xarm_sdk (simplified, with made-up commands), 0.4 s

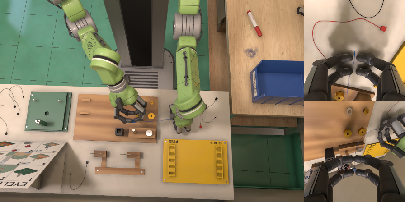R 433 24 107, 53 33 -79, -10 94 33, 0, tips 18 -7 130, 18 7 130, -18 10 130, -18 -9 131. L 412 191 -2, 2 -4 -100, 95 30 0, 6, tips 18 11 130, 18 -11 130, -18 -11 131, -18 11 131. Base. Camera 595 89 976, -26 -1 -97, -3 100 0
right.set_servo_cartesian([432.5, 24.1, 106.8, 157.4, 31.8, 173.6])
right.set_gripper_position(0)
right.move_thumb(18.4, -7.1, 130.2)
right.move_index(18.4, 6.7, 129.6)
right.move_middle(-18.4, 9.7, 130.5)
right.move_ring(-18.4, -9.2, 130.5)
left.set_servo_cartesian([412.0, 191.4, -2.0, 179.9, 2.5, 107.3])
left.set_gripper_position(41)
left.move_thumb(18.4, 11.0, 130.3)
left.move_index(18.4, -11.0, 130.2)
left.move_middle(-18.4, -10.9, 130.7)
left.move_ring(-18.4, 10.9, 130.7)
base.move(0.0, 0.0, 0.0)

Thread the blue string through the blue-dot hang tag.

right.move_thumb(18.4, -6.3, 129.8)
right.move_index(18.4, 5.2, 129.5)
right.move_middle(-18.4, 6.8, 129.3)
right.move_ring(-18.4, -6.3, 129.4)
left.set_servo_cartesian([412.0, 190.3, -2.1, 179.8, 2.6, 107.3])
left.set_gripper_position(0)
left.move_thumb(18.4, 6.0, 130.3)
left.move_index(18.4, -6.0, 130.2)
left.move_middle(-18.4, -5.9, 130.7)
left.move_ring(-18.4, 5.9, 130.7)
base.move(0.1, 0.0, 0.0)
